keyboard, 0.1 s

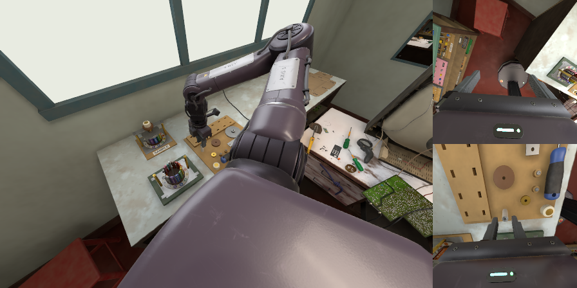R -71 536 450, 0 100 -1, 64 0 -77, 30. L -474 277 -42, 0 100 0, 45 0 89, 110. Base. Head -63 50. Camera 613, 0 77 64, 100 0 0

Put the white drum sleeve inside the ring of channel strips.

R> d1 f5 e1
